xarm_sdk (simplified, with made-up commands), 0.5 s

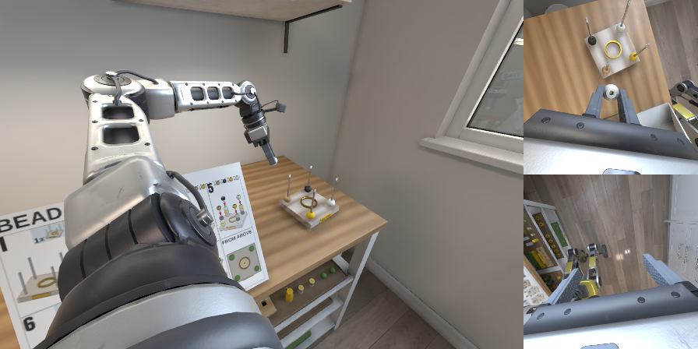R 305 -351 446, 0 0 -100, 0 -100 0, 110. L 374 554 208, 35 -20 -92, -50 -87 0, 26. Base. Head 62 30. Camera 83 80 466, 41 77 -50, 88 -47 0
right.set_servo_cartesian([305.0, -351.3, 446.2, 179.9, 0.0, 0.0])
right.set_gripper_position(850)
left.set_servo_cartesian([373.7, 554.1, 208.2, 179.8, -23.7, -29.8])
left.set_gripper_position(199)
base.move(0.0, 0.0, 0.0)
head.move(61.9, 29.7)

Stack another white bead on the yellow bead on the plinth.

right.set_servo_cartesian([305.0, -351.6, 446.0, 179.9, 0.0, 0.0])
left.set_servo_cartesian([433.1, 456.4, 226.0, 179.9, -24.0, -0.3])
left.set_gripper_position(95)
head.move(61.8, 29.7)
